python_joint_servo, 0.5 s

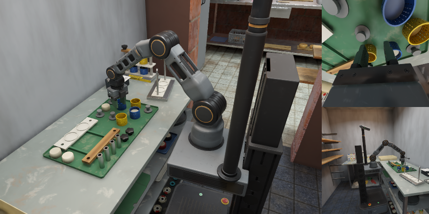R joints 12 36 93 0 49 12, 555 -108 890, 4 -1 -100, -40 -91 0, 41. Torso joints 466. Base. Camera -45 834 1575, 30 -78 -55, -94 -34 -2
arm.servo_j([0.214, 0.631, 1.617, -0.005, 0.854, 0.205])
arm.gripper.move(0.041)
torso.move(0.466)
base.move(0.000, 0.000, 0.000)

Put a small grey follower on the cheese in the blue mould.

arm.servo_j([0.133, 0.889, 1.174, -0.008, 0.986, 0.073])
arm.gripper.move(0.040)
